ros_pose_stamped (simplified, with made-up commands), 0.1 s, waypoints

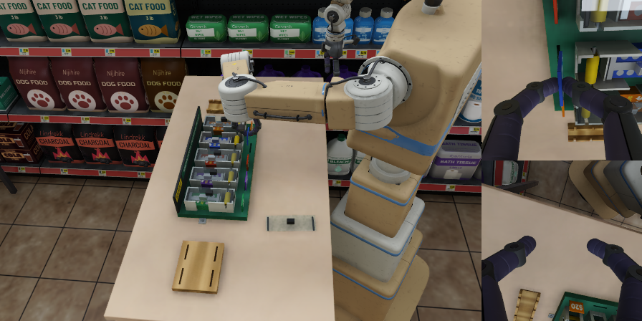R 326 -190 177, 0 0 -100, -70 71 0, 54, tips 0 -36 146, 0 35 146. L 448 148 103, 8 -15 -99, 86 50 -1, 0, tips 0 7 145, 0 -8 146. Base. Camera -189 956 1051, 44 -53 -72, -80 -59 -6
right_pose: {position: {x: 0.3256, y: -0.1900, z: 0.1767}, orientation: {x: 0.381, y: -0.924, z: -0.002, w: 0.002}}
right_gripper: {position: 0.0539}
right_thumb: {thumb_x: 0.0000, thumb_y: -0.0356, thumb_z: 0.1458}
right_index: {index_x: 0.0000, index_y: 0.0349, index_z: 0.1464}
left_pose: {position: {x: 0.4477, y: 0.1480, z: 0.1033}, orientation: {x: 0.496, y: 0.864, z: -0.046, w: 0.072}}
left_gripper: {position: 0.0000}
left_thumb: {thumb_x: 0.0000, thumb_y: 0.0066, thumb_z: 0.1450}
left_index: {index_x: 0.0000, index_y: -0.0079, index_z: 0.1457}
base: {forward: 0.0000, left: 0.0000, turn_left: 0.000}

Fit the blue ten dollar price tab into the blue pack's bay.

right_pose: {position: {x: 0.3256, y: -0.1900, z: 0.1767}, orientation: {x: 0.377, y: -0.926, z: 0.000, w: 0.001}}
right_gripper: {position: 0.0534}
right_thumb: {thumb_x: 0.0000, thumb_y: -0.0351, thumb_z: 0.1458}
right_index: {index_x: 0.0000, index_y: 0.0357, index_z: 0.1464}
left_pose: {position: {x: 0.4512, y: 0.1332, z: 0.0713}, orientation: {x: 0.497, y: 0.864, z: -0.042, w: 0.074}}
left_thumb: {thumb_x: 0.0000, thumb_y: -0.0078, thumb_z: 0.1379}
left_index: {index_x: 0.0000, index_y: 0.0140, index_z: 0.1345}
base: {forward: 0.0001, left: -0.0002, turn_left: 0.000}
